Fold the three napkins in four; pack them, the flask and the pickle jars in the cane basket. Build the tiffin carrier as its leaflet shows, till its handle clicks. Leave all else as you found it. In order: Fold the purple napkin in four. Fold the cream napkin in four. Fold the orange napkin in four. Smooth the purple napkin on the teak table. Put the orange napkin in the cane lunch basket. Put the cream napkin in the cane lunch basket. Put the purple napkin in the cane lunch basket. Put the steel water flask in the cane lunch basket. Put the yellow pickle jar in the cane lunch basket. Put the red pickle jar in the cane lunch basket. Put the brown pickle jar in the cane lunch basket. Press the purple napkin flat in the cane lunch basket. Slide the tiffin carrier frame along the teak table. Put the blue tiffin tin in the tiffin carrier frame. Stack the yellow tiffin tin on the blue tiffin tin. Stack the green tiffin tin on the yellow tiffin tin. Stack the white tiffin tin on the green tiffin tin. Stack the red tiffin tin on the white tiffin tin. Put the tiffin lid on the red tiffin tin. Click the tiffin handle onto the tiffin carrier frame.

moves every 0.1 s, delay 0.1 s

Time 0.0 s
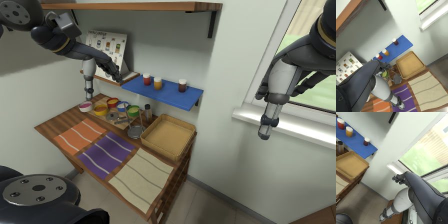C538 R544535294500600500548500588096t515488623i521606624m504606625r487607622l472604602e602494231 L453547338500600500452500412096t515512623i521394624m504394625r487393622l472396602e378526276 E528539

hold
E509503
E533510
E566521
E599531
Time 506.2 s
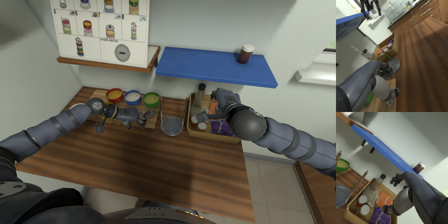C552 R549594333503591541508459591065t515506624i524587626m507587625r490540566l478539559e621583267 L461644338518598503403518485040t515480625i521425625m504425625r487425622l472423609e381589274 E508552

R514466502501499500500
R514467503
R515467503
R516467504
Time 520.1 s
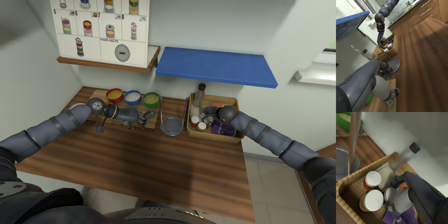C552 R558656356500600500493500600038t514514624i524567625m506568625r490543556l478542551e610596269 L461644338518598503403518485040t515480625i521425625m504425625r487425622l472423609e381589274 E508552

R500501499
hold
hold
R501502500t501522496i498490497m500489496
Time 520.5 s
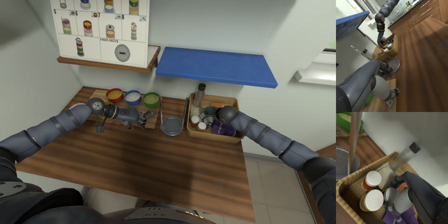C552 R558656356500600500493500600038t514514624i524567625m506568625r490543556l478542551e610596269 L461644338518598503403518485040t515480625i521425625m504425625r487425622l472423609e381589274 E508552

Rt500507499i499497499m500496499
Rt500499500i500501500m500501500
R500502500500500500500t500498500i500502500m500502500
Rt500498500i500504500m500504500
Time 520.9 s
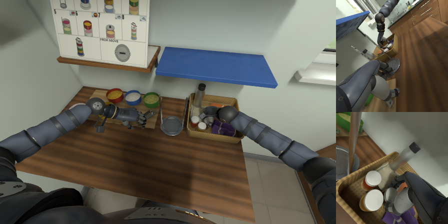C552 R559657356500600500493500600042t514512624i523568625m506569625r490543556l478542551e610596269 L461644338518598503403518485040t515480625i521425625m504425625r487425622l472423609e381589274 E508552

Rt500497500i500505500m500505500
R500501500t501495500i500512500m500511500r500500503l500499504
Rt501497500m500508500r500499504l500499503
Rt501502500i500507500r500498507l501498506
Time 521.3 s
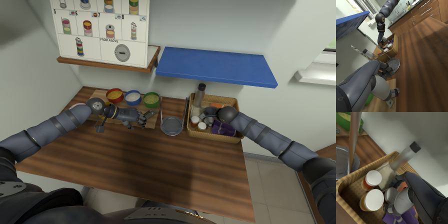C552 R559657356500600500493500600056t515508624i523578625m506579625r490542558l478541553e610596269 L461644338518598503403518485040t515480625i521425625m504425625r487425622l472423609e381589274 E508552

Ri500504500m501503500r500499504l500499503
Rr500501503
Rr500500502l500500502
hold
R500498500
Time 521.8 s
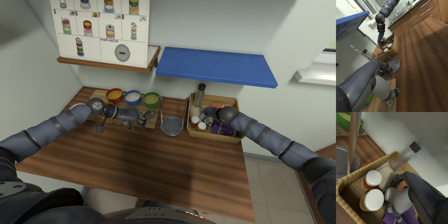C552 R559657356500600500493500600057t515510624i523582625m506582625r490542564l478540557e610596269 L461644338518598503403518485040t515480625i521425625m504425625r487425622l472423609e381589274 E508552

R500492500r500500502l500500502
R500486500i500501500m500501500r500500502
R500483499r500499501
R500483499t500498500i500502500m500502500r500499501l501500501
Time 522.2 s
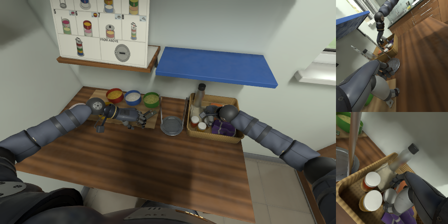C552 R559653356500600500493500600057t515511624i523583625m507582625r490541566l478539559e611595269 L461644338518598503403518485040t515480625i521425625m504425625r487425622l472423609e381589274 E508552

R500483500
R500484501
R501490500
hold
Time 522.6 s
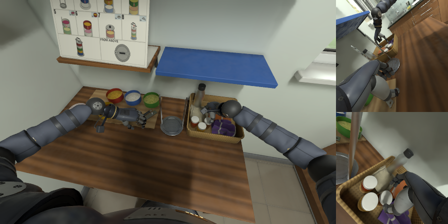C552 R559646356500600500493500600060t515509624i523584625m507584625r490540566l479539560e613592270 L461644338518598503403518485040t515480625i521425625m504425625r487425622l472423609e381589274 E508552

hold
hold
R504500498501496500500t500504500i500499500m500499500l500500499
R509500496501493501500t500511500i500495500m500496500r500500498l500500498
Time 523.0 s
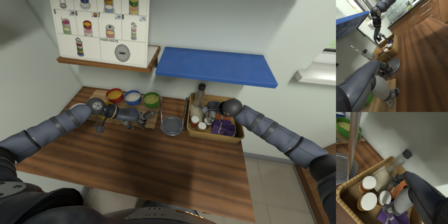C552 R559646356500600501491499600059t515510624i523584625m507584625r490540566l479539560e613592269 L461644338518598503403518485040t515480625i521425625m504425625r487425622l472423609e381589274 E508552

R513501494501491501500t500505500r500500499l500499500
R514501494501489500500i500499500m500499500
R515501494501488500500t500509499i500495500m500494500r500500499l500500499
R515501494501488501500t500503500i500495500m500496500r500500501l500501500e515487490
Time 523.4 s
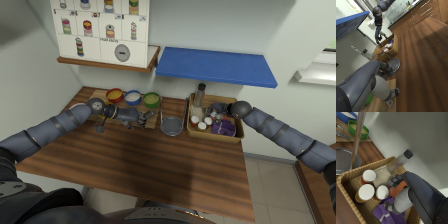C552 R565646353499600502475498597049t515517624i523580626m507580625r490540565l479539559e619589264 L461644338518598503403518485040t515480625i521425625m504425625r487425622l472423609e381589274 E508552

R515502493501487501500t500503500m500495500e514486491
R514503493501487500500i500499500m500500501l500500501
R511503493501486500500t500507499i500496499m500497499r500500499l500500499
R509503494500486500500t500501500i500498500m500497500r499500500l500499500
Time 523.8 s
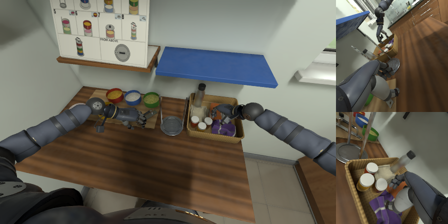C552 R571647351498600503456496590040t515521624i523575625m507576625r490540566l478539559e624583261 L461644338518598503403518485040t515480625i521425625m504425625r487425622l472423609e381589274 E508552

R508504495500485500500t500507499i500495499m500496499r500500499l501500500
R508505495500485500500t500497501i500500501m500499501r500500501
R508504494500485500500
R508504494500484500500
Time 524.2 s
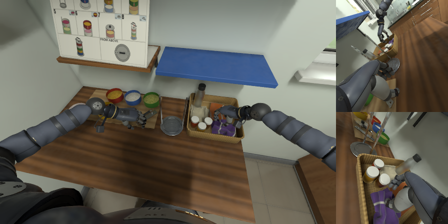C552 R574649348498600503438496578036t515522624i523573626m506573625r490540566l479539559e625581260 L461644338518598503403518485040t515480625i521425625m504425625r487425622l472423609e381589274 E508552

R508504494500484500500t500498500
R507505494500484500500
R506505495500484500500
R504506496500484500500
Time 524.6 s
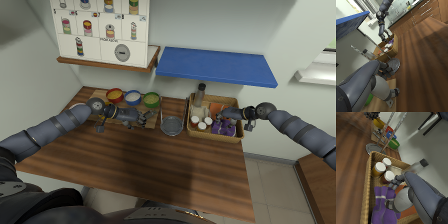C552 R578651346497600502421496561038t515520624i523573626m507573626r490540566l479539559e625582260 L461644338518598503403518485040t515480625i521425625m504425625r487425622l472423609e381589274 E508552

R503507497500485499500
R503508497499485499500i500500499
R502508497499486499500
R502508498500487499500
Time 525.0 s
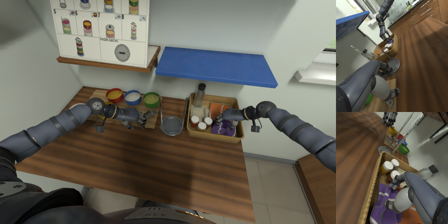C552 R579654344498600501409497542038t515520624i523573625m507573626r490540566l479539559e622585263 L461644338518598503403518485040t515480625i521425625m504425625r487425622l472423609e381589274 E508552

R501508498500487499500
R502508497500487498500
R501510498500489499500
R501513498499492499500e492502509
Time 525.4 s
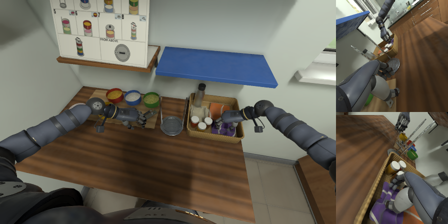C552 R580658343499600501403499524038t515520624i523573625m507573626r490540566l479539559e618587267 L461644338518598503403518485040t515480625i521425625m504425625r487425622l472423609e381589274 E508552

R500518499e492504507
R501521500
R500515499500500500500
hold
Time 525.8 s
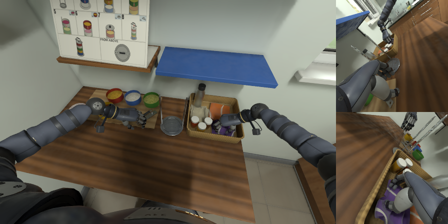C552 R580666343499600500402499521038t515520624i523573625m507573626r490540566l479539559e615589269 L461644338518598503403518485040t515480625i521425625m504425625r487425622l472423609e381589274 E508552

R500500500
hold
Ri500500501
R500501500
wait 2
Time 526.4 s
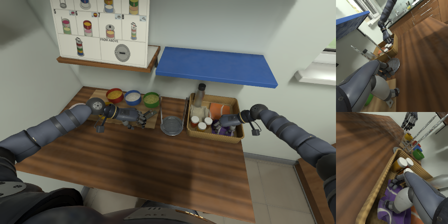C552 R580666343500600500402500521038t515521624i523573626m507573626r490540566l479539559e615590269 L461644338518598503403518485040t515480625i521425625m504425625r487425622l472423609e381589274 E508552

hold
R500500499
R500501498
R500501496
R499500494i500500499
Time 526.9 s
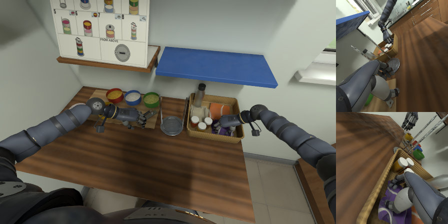C552 R580666342500600500402500521038t515521624i523573626m507573626r490540566l479539559e616590268 L461644338518598503403518485040t515480625i521425625m504425625r487425622l472423609e381589274 E508552

R499500493
R499501493
R499501493
R499500493
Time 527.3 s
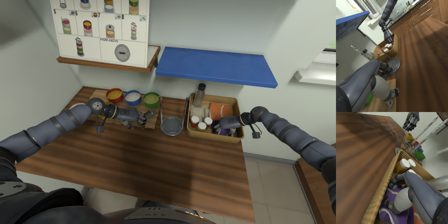C552 R579666339500600500402500521038t515520624i523573625m507573626r490540566l479539559e617590266 L461644338518598503403518485040t515480625i521425625m504425625r487425622l472423609e381589274 E508552

R500500494
R499501494
R499501495
R499500495
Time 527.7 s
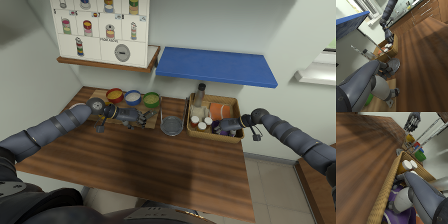C552 R579667337500600500402500521038t515520624i523573625m507573626r490540566l479539559e619589264 L461644338518598503403518485040t515480625i521425625m504425625r487425622l472423609e381589274 E508552

R500500496
R500501498
hold
R500500500
hold
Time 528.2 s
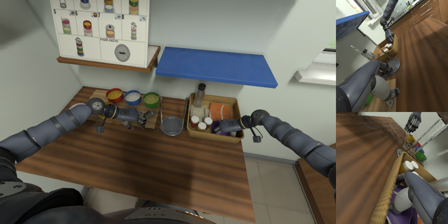C552 R579667336500600500402500521038t515520624i523573625m507573626r490540566l479539559e619589263 L461644338518598503403518485040t515480625i521425625m504425625r487425622l472423609e381589274 E508552

hold
R500490500
R500480501
R500475501500502500500
R500476500500504501500
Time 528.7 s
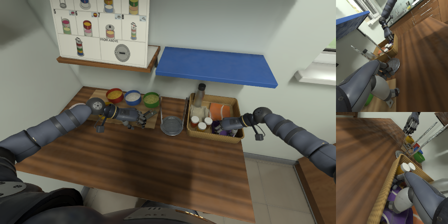C552 R578660336500600500402500522038t515520624i523573625m507573626r490540566l479539559e622587262 L461644338518598503403518485040t515480625i521425625m504425625r487425622l472423609e381589274 E508552

R500478500501508501500
R499481499501511502500
R499482499500513502500
R499482499500513502500t500499500i500501500m500501500
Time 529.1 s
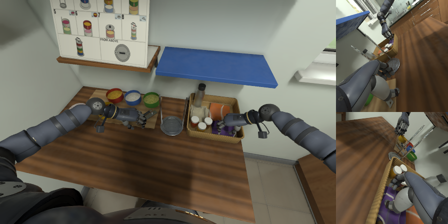C552 R578651336498600501407497537038t515520624i523573625m507573626r490540566l479539559e626583257 L461644338518598503403518485040t515480625i521425625m504425625r487425622l472423609e381589274 E508552

R496485498501513502500
R493490495502514502500t500498500i500502500m500502500
R490492494502514502500
R490492494502514502500t500498500i500502500m500502500e508490489
